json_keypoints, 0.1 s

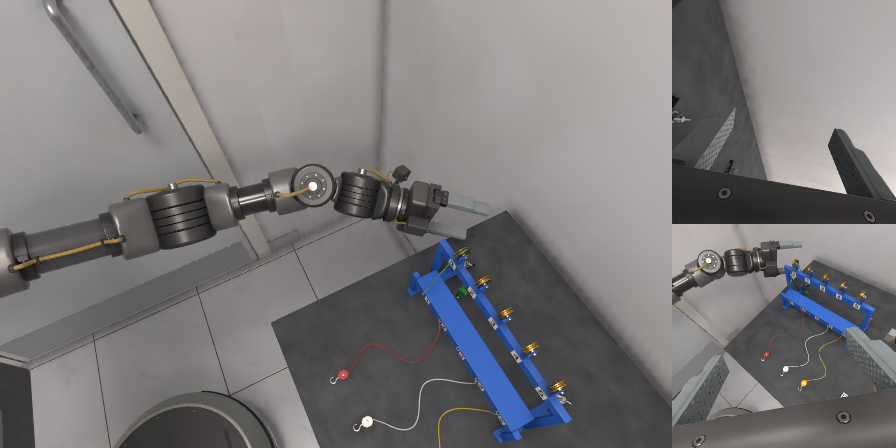R 520 -210 407, 51 59 -62, 76 -64 2, 110. L 871 101 132, 78 -59 -19, 14 -14 98, 88. Camera 544 -142 770, 15 48 -87, 90 -43 -8
{"right": {"points": [458.3, -280.5, 482.3, 470.2, -168.2, 405.8, 569.7, -251.9, 408.9]}, "left": {"points": [776.7, 171.6, 155.7, 878.4, 93.5, 185.5, 863.4, 108.4, 79.5]}}

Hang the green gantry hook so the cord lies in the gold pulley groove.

{"right": {"points": [457.7, -279.7, 482.6, 469.8, -167.4, 406.0, 569.2, -251.1, 409.3]}, "left": {"points": [750.9, 199.6, 178.5, 847.5, 113.4, 201.8, 838.7, 143.2, 98.3]}}
